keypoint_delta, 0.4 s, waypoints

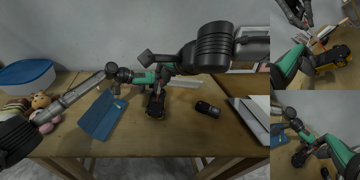R 84 254 318, -5 98 17, -11 -18 98, 0, tips 15 41 124, 25 57 126, 6 55 125, -10 43 56, -22 42 51. L 86 369 388, 49 87 4, -87 49 -2, 0, tips 21 -44 80, 17 -51 125, 6 -43 74, -10 -40 66, -22 -39 60. Base. Head 5 25. Camera 420, -2 66 75, 100 2 0

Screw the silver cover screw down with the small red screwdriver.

R480500522521501480520504480t505512496i496488495m500499500r500499500l501499500 L502509501497500498497501498t500500500i500499500m500500500r500500500l500500500 E499500
